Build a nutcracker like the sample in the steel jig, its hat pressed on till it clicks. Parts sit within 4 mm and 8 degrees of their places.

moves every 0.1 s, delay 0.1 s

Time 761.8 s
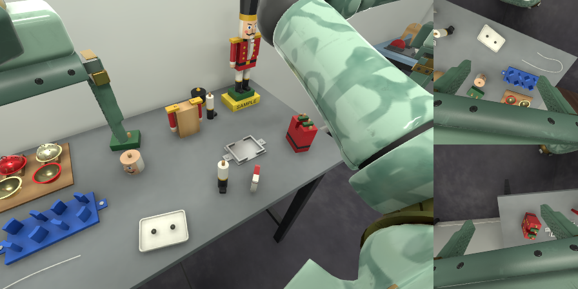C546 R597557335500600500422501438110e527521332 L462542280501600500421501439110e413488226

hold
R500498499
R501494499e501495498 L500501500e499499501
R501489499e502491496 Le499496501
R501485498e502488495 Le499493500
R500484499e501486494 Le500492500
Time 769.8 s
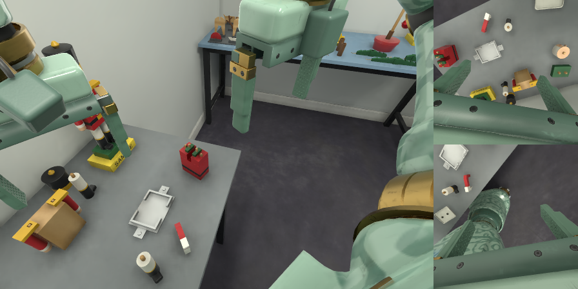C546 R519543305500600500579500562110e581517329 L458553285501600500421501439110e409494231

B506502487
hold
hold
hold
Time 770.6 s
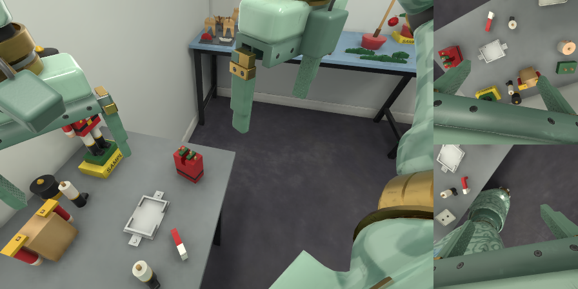C546 R519543305500600500579500562110e581517329 L458553285501600500421501439110e409494231

L476520485500513500500
L467527481500517500500
L464530479500519500500
L463531478499520500500
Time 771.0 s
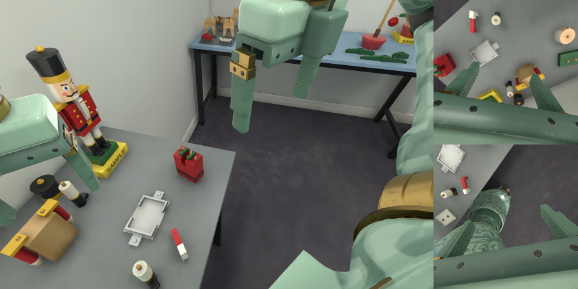C546 R519543305500600500579500562110e581517329 L445564278501600500409501459084e396504224

L463530478499520500500
L463530478500520501500
L463531478500520501500
L463531478499520500500
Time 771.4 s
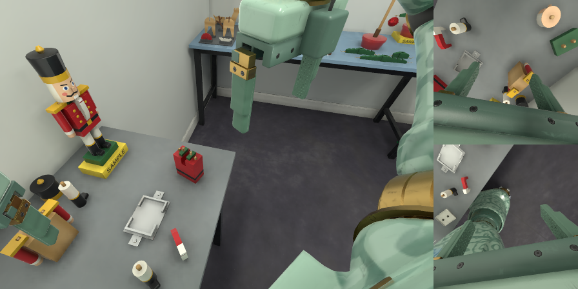C546 R519543305500600500579500562110e581518329 L429577269501600500401501488084e383519212

L463530478499520500500
L463530478500519501500
L463531478500520501500
L463530478500520500500
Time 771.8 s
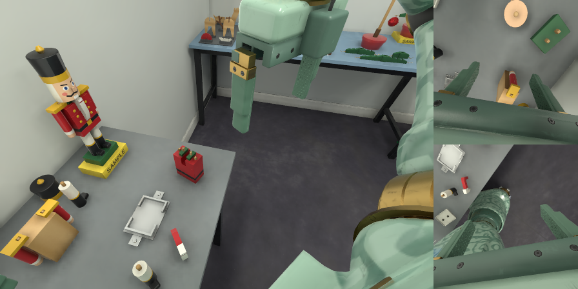C546 R519543305500600500579500562110e581518329 L412591260500600500402500517084e377533196

L463530479500520500500
L463530479500520501500
L464529479500519501500
L468526481500517500500
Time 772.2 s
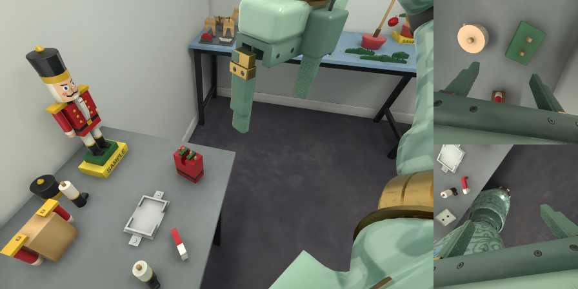C546 R519543305500600500579500562110e581518329 L396604251500600500411500545084e376543182

L474521485500514500500
L485512491500508501500
L495504497500503501500
L500499500
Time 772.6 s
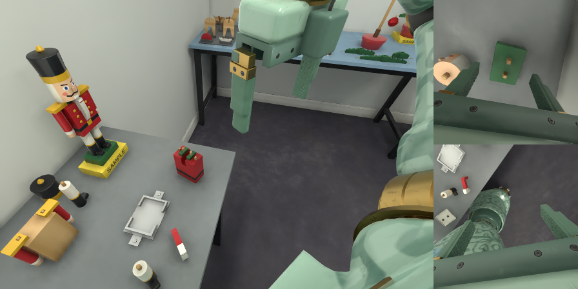C546 R519543305500600500579500562110e581517329 L389610247500600500418500557084e377546176

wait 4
L501499500
hold
hold
L500513502
